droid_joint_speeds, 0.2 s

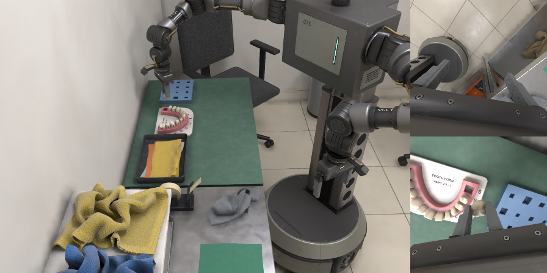R joints 91 64 -113 83 -68 3 -64, 476 -555 104, -1 0 -100, -12 -99 0, 26. L joints 101 52 -120 132 -69 -9 -111, 379 328 148, 0 -1 -100, 99 -14 0, 108. Torso joints 760. Base. Camera 1190 850 1096, -42 -65 -63, -82 58 -5

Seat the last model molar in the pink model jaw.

[-0.09, -0.15, 0.13, -0.12, -0.06, 0.00, 0.73, 1.00, 0.00, 0.00, 0.00, 0.00, 0.00, 0.00, 0.00, 0.02, 0.000, 0.000, 0.000, 0.00]
